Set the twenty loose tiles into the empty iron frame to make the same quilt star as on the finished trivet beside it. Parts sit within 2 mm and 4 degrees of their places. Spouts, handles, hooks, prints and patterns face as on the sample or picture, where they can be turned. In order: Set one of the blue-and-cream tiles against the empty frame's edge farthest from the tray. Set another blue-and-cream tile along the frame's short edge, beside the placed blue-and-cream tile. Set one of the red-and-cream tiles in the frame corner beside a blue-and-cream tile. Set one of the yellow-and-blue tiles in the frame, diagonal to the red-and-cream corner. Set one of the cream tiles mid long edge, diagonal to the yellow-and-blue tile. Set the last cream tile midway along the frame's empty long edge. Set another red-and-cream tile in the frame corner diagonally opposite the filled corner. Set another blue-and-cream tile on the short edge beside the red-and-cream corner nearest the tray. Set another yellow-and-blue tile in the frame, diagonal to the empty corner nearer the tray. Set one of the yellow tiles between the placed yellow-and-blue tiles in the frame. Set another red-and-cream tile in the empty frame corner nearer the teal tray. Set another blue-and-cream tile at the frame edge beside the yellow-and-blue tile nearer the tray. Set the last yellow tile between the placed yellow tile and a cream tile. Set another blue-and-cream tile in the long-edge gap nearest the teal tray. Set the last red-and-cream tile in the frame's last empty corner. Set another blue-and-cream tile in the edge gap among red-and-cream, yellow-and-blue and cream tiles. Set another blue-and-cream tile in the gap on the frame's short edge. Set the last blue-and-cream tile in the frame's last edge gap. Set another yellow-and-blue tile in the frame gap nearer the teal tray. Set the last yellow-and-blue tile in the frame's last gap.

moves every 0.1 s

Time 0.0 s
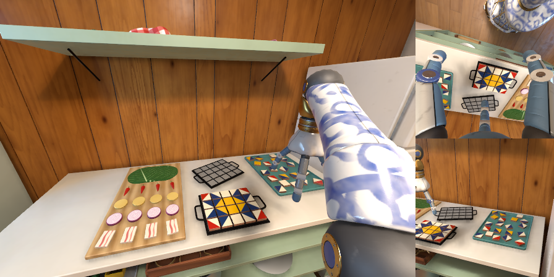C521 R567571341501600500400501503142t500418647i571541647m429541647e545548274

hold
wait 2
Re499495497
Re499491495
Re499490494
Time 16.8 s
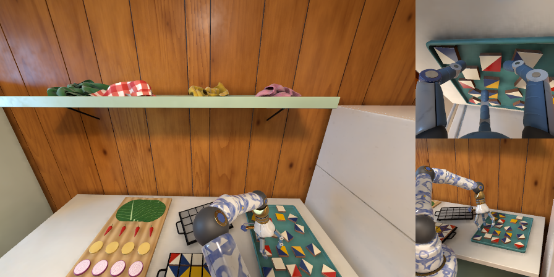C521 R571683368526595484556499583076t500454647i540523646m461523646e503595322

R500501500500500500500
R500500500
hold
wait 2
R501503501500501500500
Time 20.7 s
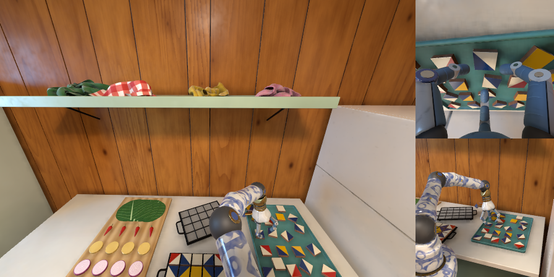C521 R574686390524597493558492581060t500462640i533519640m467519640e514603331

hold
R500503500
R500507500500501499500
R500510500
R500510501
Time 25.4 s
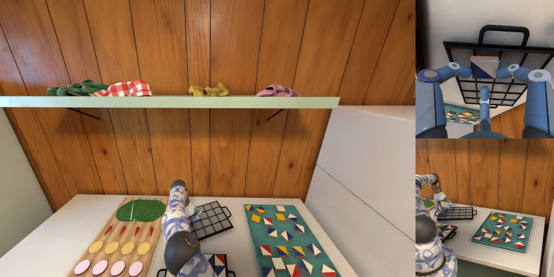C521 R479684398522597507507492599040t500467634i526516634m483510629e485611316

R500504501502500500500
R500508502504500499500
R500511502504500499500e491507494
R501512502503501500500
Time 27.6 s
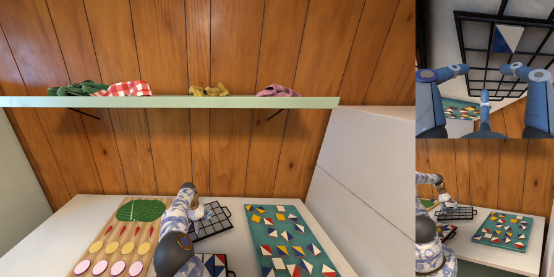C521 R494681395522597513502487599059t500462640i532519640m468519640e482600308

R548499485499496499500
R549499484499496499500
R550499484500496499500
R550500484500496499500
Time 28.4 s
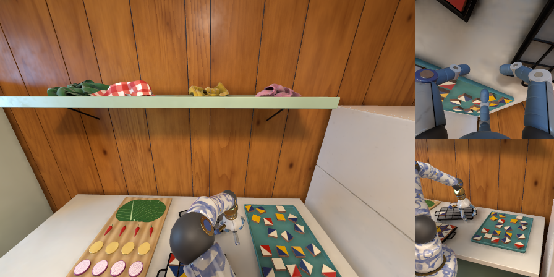C521 R538681381521597513490489599059t500462640i532519640m468519640e494583308

R549499484499496499500e524486506
R549499484500496499500e526486506
R549500484500496500500e528487507
R549500484499496500500
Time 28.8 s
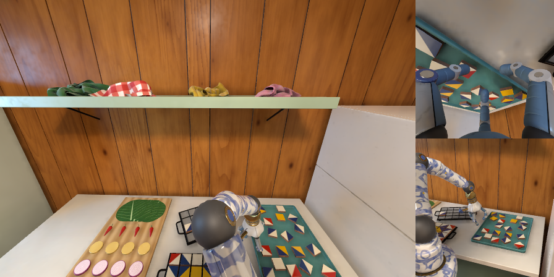C521 R559681374520597514483489598059t500462640i532519640m468519640e506576310

R549499485499496499500
R549499485500496499500
R549500484500496499500
R549500484499496499500
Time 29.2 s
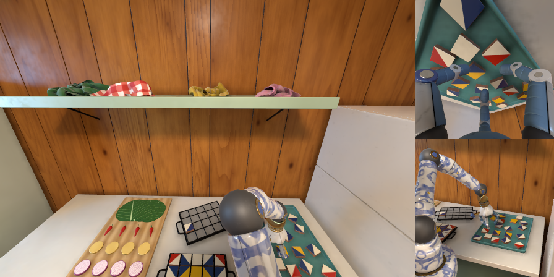C521 R581681368520597515476490597059t500462640i532519640m468519640e521572313

R549501484499496499500e532498506
R547503485500496499500e532500505
R544505486500497499500e533502505
R537507488500497499500e529503504
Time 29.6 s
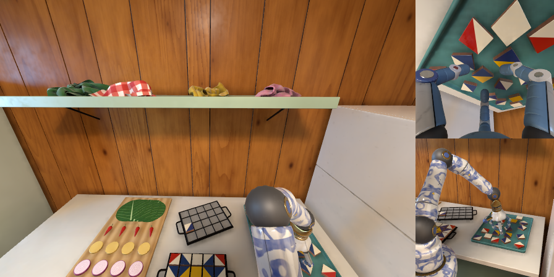C521 R601682361520597515471491595059t500462640i532519640m468519640e536571316

R530508490e524504504
R521507493500499500500
R513506496500498500500
R506504498
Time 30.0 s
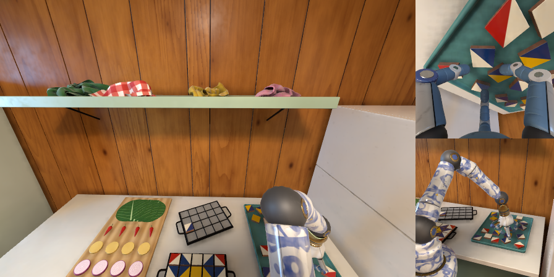C521 R611686358519597515468492594059t500462640i532519640m468519640e545573317

hold
R500500500
R500500500
hold
hold
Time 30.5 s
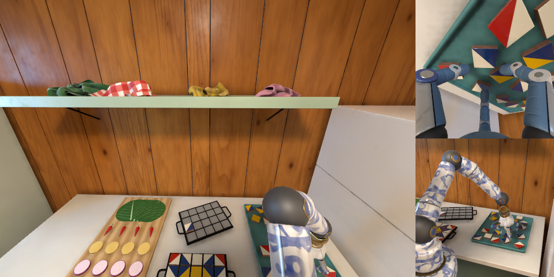C521 R612686358519597515467492594059t500462640i532519640m468519640e546573317

R499503499
R498507498499501499500
R499510498
R499510498
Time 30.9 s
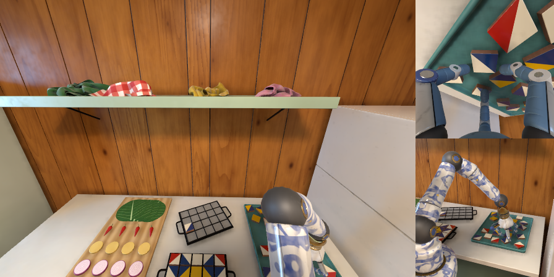C521 R611690357520597514468493594059t500462640i532519640m468519640e546574318

R499508499
R499505500
hold
hold
hold
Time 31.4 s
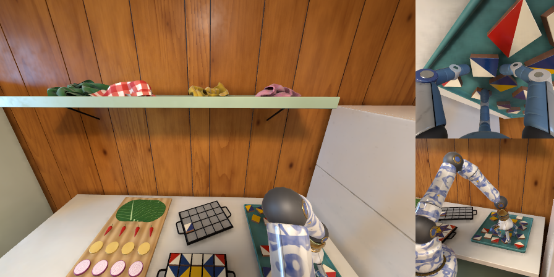C521 R611691357520597514468493594059t500462640i532519640m468519640e546575319

Rt500504496i496497494m504498494
R499501500t500505494
Ri497498494m503498494
R500501500i497498497m503498497
R500501500t500501499i497498499m504498499
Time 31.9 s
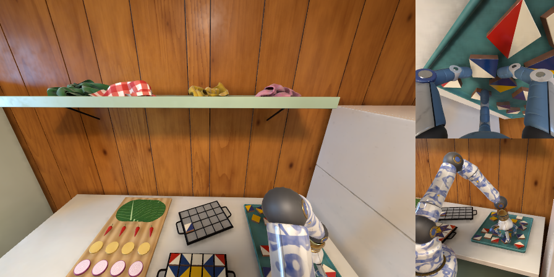C521 R611692357520597514468493594048t500467634i528516633m472516633e546575319

Rt500501499m503498500
Rt500501500i499500500m501500500
R500499500t500501502i497498498m502499498
R500496500t500504501i494496497m505497497
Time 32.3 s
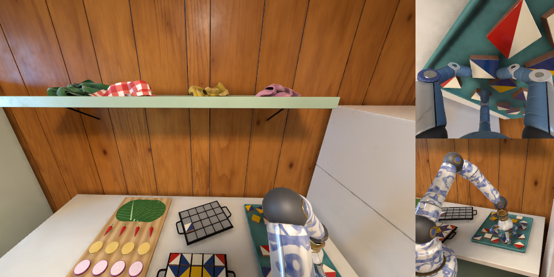C521 R611692357520597514468493594046t500466635i526516633m475514632e547575319

R500492500t500506500i493494496m506496497
R499488501t500506498
R498484502500502500500t500508494i493493497m504497499
R495482504500505500500i494492497
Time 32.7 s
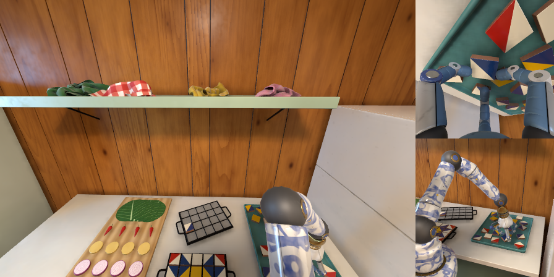C521 R610687357521597514469492595040t500467636i524517632m481511630e544573317

R491483507500508500500
R486487510500512500500t500507496i495490497e474506505
R483491513499515500500
R481495515499517501500
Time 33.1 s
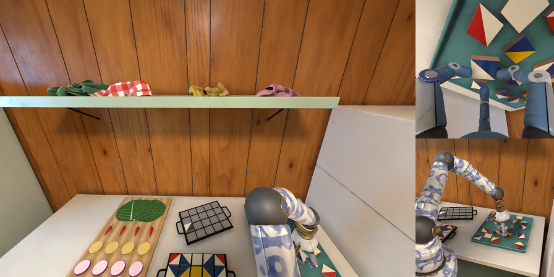C521 R605681361523597511486493599039t500467634i524517633m483509629e534575319

R481499515500518501500t500506497i495490496m500501500
R480501515500518500500m499501501
R480500515500518500500t500506498
R480500515500518501500i495491496
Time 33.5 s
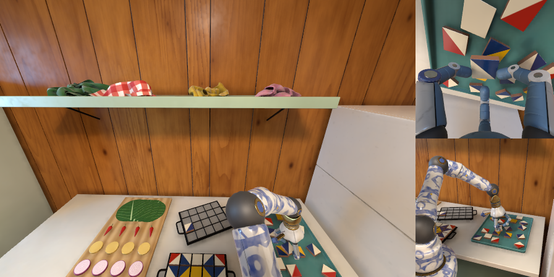C521 R596681368525597504514492599040t500467634i525517634m482510630e523582322

R480501515500517501500e481519508
R479500515500517500500i495491496
R479500514500518500500
R480500514500518501500
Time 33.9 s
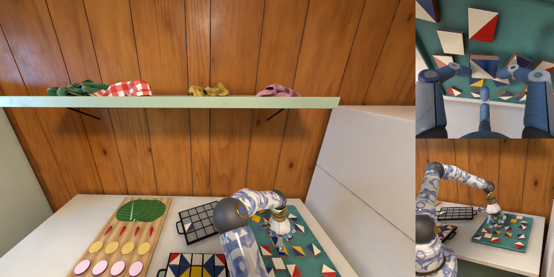C521 R587681374525597498540492591040t500466634i525516634m482510630e516590325

R480500515500518501500
R479500515500518501500
R479500514501518500500
R479500514501517500500
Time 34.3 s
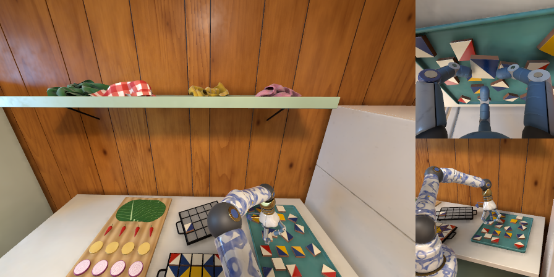C521 R578681380523597492563492577040t500466634i525516634m482510630e512596327

R479500515500517501500e497516506
R479500515500518501500e498517506
R479500514500518500500
R479500514500518500500
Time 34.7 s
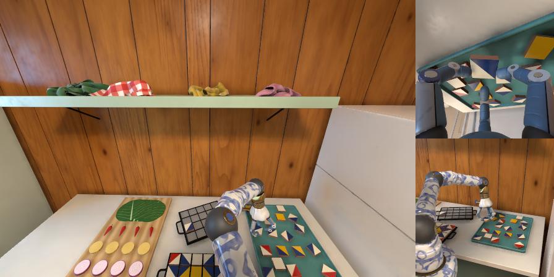C521 R568681387520597486582492557040t500466634i525516634m482510630e511603330

R479500515501518501500
R479500515501518501500
R478499515500518501500
R478499515500518500500
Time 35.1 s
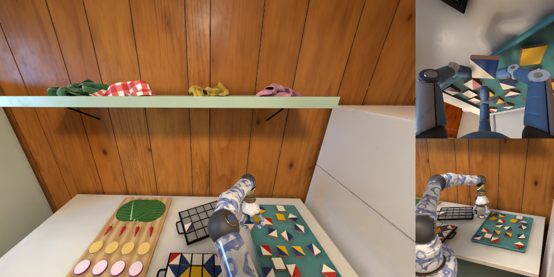C521 R558681393515597482594491532040t500466634i525516634m482510630e514608333

R478500515501517500500
R479500514501517501500
R481499514500516501500
R484499512500513500500
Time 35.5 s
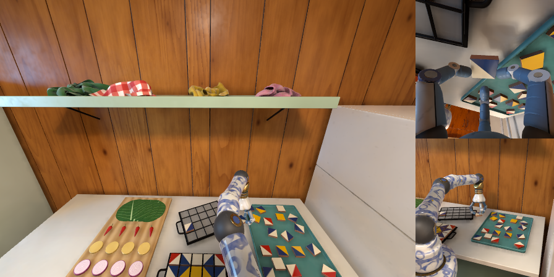C521 R549681400510597479599491507040t500466634i525516634m482510630e518613335

R486500509500511500500
R490500506500508501500
R495500504501505501500
R498499502
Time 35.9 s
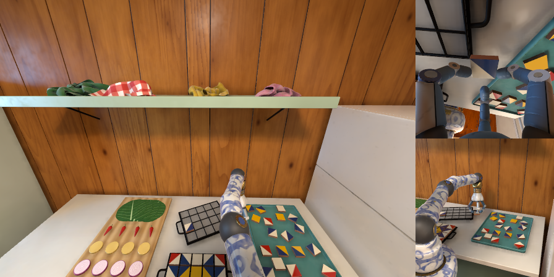C521 R544681403507597479599491494040t500466634i525516634m482510630e522616337

hold
hold
R500500500
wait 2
B500502500
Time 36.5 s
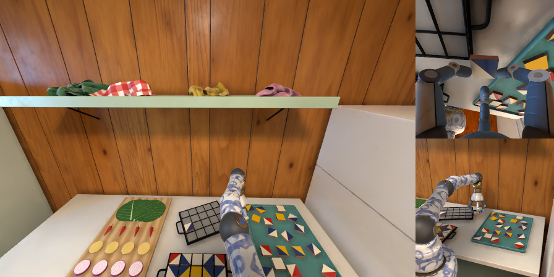C521 R544681403507598479599491494040t500466634i525516634m482510630e522616337

B500508500
B500516500
B500524500
B500531500
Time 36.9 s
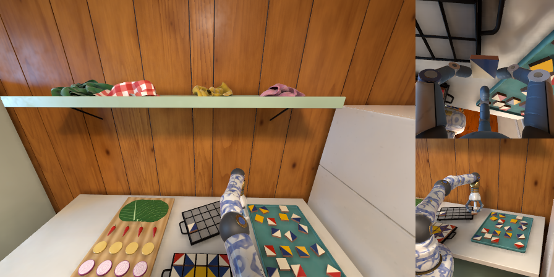C521 R544681403507598479599492494040t500466634i525516634m482510630e522616337

B500537500
B500543500
B500548500
B499551501
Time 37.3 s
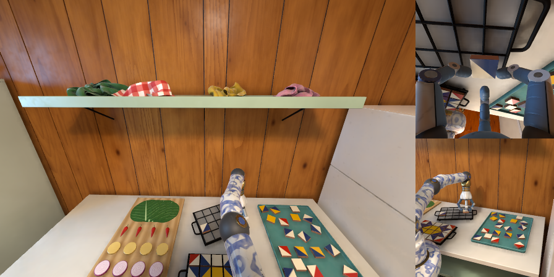C521 R544681403507598479599492494040t500466634i525516634m482510630e522616337

B499552501
B500553500
B500552500
B500550500
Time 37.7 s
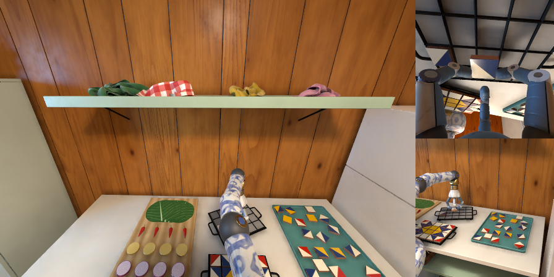C521 R544681403507597479599491494040t500466634i525516634m482510630e522615337

B500546500
B500542500
B500537500
B500530500
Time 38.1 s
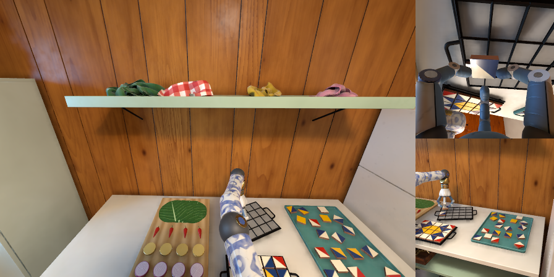C521 R544681403507598479599491494040t500466634i525516634m482510630e522615337

B500522500
B500514500
hold
hold
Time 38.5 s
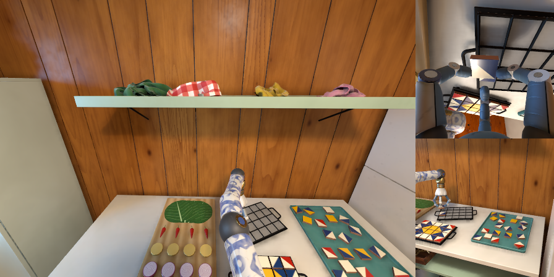C521 R544681403507597479599491494040t500466634i525516634m482510630e523615337

hold
hold
hold
hold
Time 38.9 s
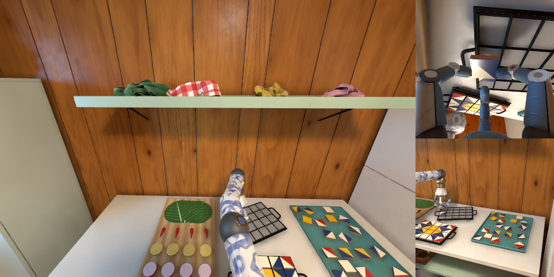C521 R544681403507598479599491494040t500466634i526516634m482510630e522616337

R503505501500501500500
R506512501
R506516501500501499500
R504515501500501499500
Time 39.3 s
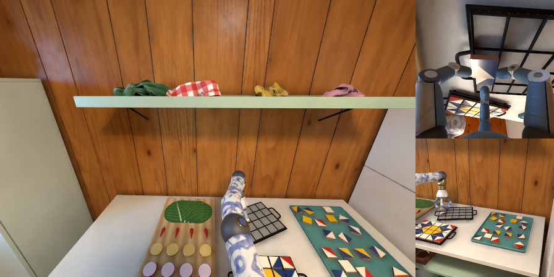C521 R546685403507597479599491493040t500466634i525516634m482510630e523618337

R502512501
R501508500
hold
hold
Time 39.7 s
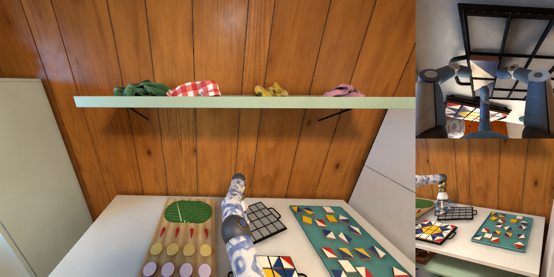C521 R546689403508597479599491492040t500466634i525516634m482510630e524620338

hold
Rt500504498i496494497
R500499500t500502499i499498499
R500498500t500499501i501500500
R500497500t500498502i501501500m499501500
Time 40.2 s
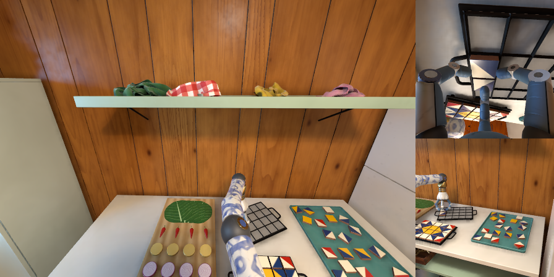C521 R546689403508597479599491493041t500466635i526516634m482510630e524620338

R500496500i502501500m498501500
R501494500t500497504i505503503m492504501
R502491499t500494507i507503506m487507509
R505489498500499500500t500495505m488507509
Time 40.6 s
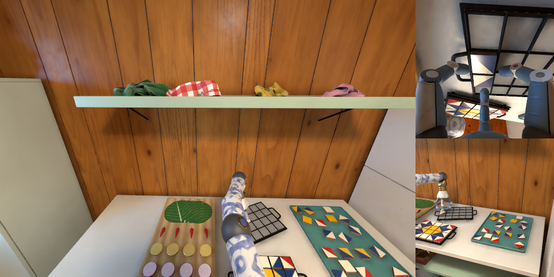C521 R547686403508597479599491493056t500460641i532519638m472516635e524618338

R514488495500496500500t500499500
R524489491500492500500t500502498
R534491487500489500500
R542494484500486500500t500502498e499489498
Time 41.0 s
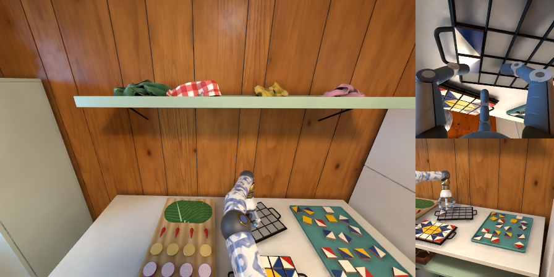C521 R559681399510597480599491506060t500462640i533520640m468518639e523613336

R547496483500485500500
R549498482500484499500t500500501
R550500482500484499500t500499501
R551500481499484499500
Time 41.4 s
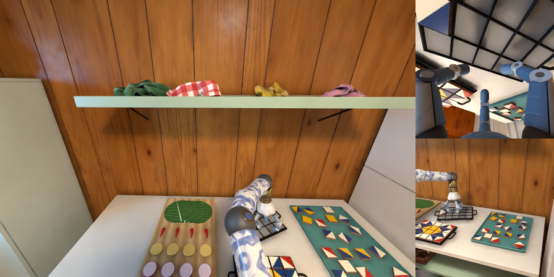C521 R581681391514597483595491530060t500462640i533520640m468519639e526608336

R550500482499484499500e516494501
R550500482500484499500e516495501
R550500482500484499500e519494500
R549499482500484499500e522494500
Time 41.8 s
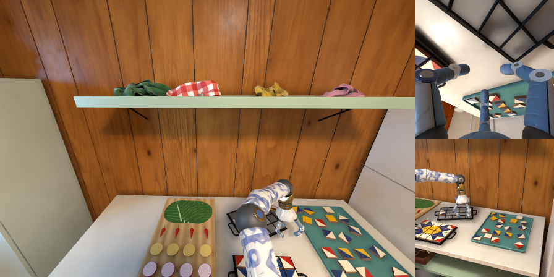C521 R603681383518597486585492552060t500462640i533520640m468519639e534605336

R549499482500484499500e524494499
R549500482500484499500e526494498
R549500482500484499500e528496498
R548501482500484499500e530498498
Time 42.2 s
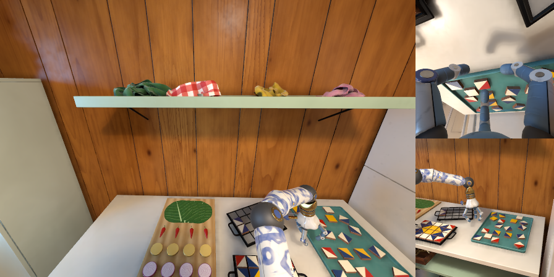C521 R625681376522597490570492571060t500462640i533520640m468519639e546603335

R547503483500484499500
R544506484500485499500
R537507486500488499500
R529508489500491500500
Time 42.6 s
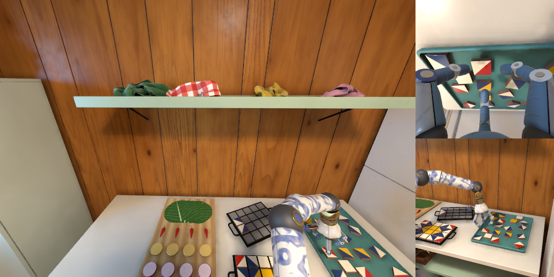C521 R643684369524597494554492584060t500462640i533520640m468519639e559603333

R520508492500493500500
R513506496500496499500
R506504498500498499500
hold
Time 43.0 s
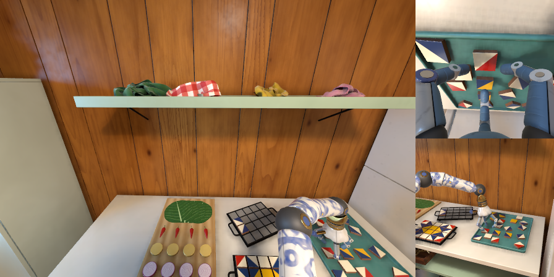C521 R648686368524597495549492587060t500462640i533520640m468519639e564604332

hold
hold
R500500500
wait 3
R501503501
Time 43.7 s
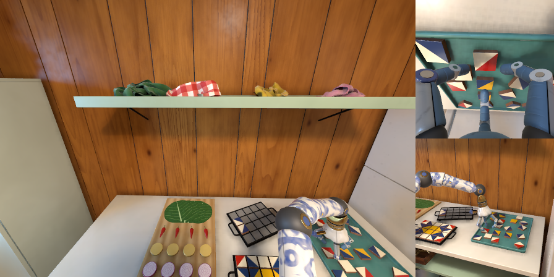C521 R648687368524597495549492587060t500462640i533520640m468519639e564604332

R501507501500500499500
R501509501
R500509500
R501508500
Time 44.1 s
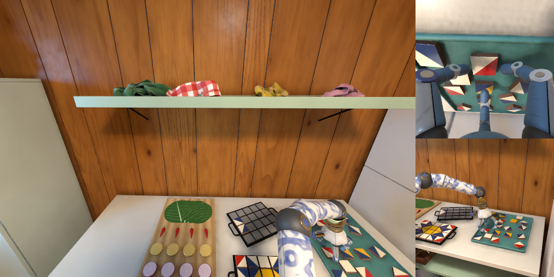C521 R649690368525597495549492587060t500462640i533520640m468519639e565606333

R500505500
R500502500
hold
hold
R499500500500500499500t500504496i495497494m504498494
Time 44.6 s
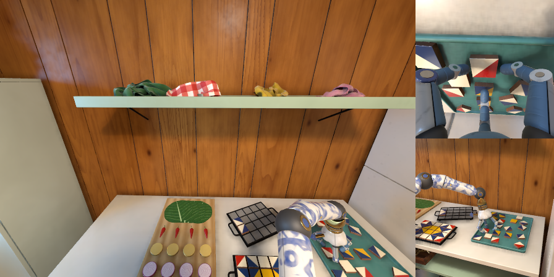C521 R649692368525597495549491587060t500462640i533520639m468518639e565607333

Rt500506494
R500500500i495497495m504498495
R501501500i496497498m504498498
Rt500500499i496498499
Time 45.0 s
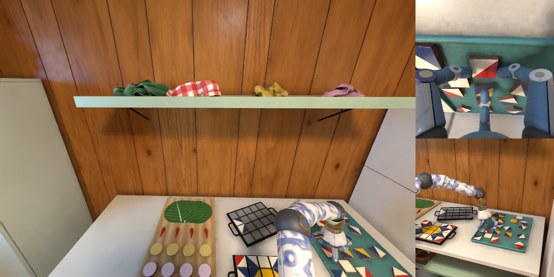C521 R649692368526596495549491587047t500468634i527516633m473516633e565607333

Rt500501499
Rt500501501i498499499m501499499
R500499500t500501502i496496498m504498498
R500496500t500504501i493494496m506496497e499501501
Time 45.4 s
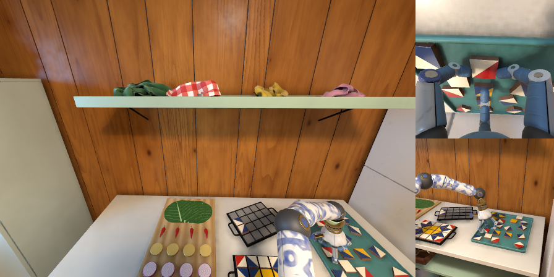C521 R649692368526596495549491587045t500466636i525516633m476514632e565607333

R499493500t500506499m507496496e497500501
R498488501500499500500t500507497i493493496m506496497
R496483502500498500500t500509494
R491482505500495500500i494492497m502499500
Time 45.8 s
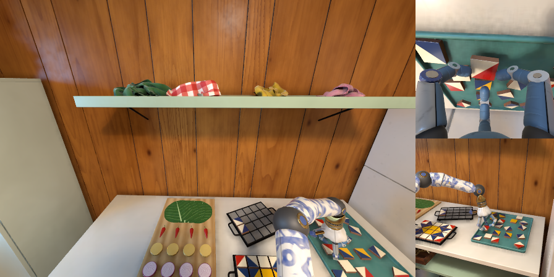C521 R647686369526596496546491588038t500466635i523517633m483510629e563605333

R484483509499491500500t500508495i495491497
R477486512500487500500
R471490515500484501500t500506497i496489497m499500501
R468495517500483501500i497490497m499501501
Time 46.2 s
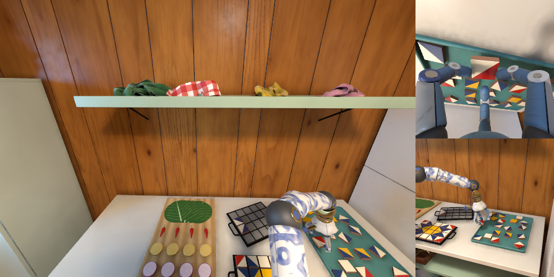C521 R636681375526597501527492596039t500466635i524517634m483510629e556598332

R467499519500482500500
R466500519500482500500t500506497i496492497m499501501e479491499
R465499518500482501500t500505497e480491498
R465499518500482501500m499501501
